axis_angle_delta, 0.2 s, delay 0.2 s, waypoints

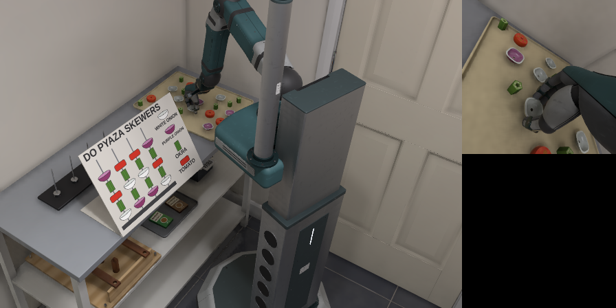R 597 -60 22, 0 0 -100, 99 -14 0, 36, tips 15 18 124, 21 70 126, 4 69 126. Base. Camera -851 987 1345, 56 -50 -66, -63 -78 5

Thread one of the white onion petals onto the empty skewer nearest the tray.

position: 0.0 0.0 1.0; rotation: 0.13 -0.15 0.98 0.8; gripper: 1.9; thumb: 0.0 1.1 -0.2; index: 0.0 -0.6 -0.1; middle: 0.1 -0.3 -0.1
base: 0.0 0.0 0.0
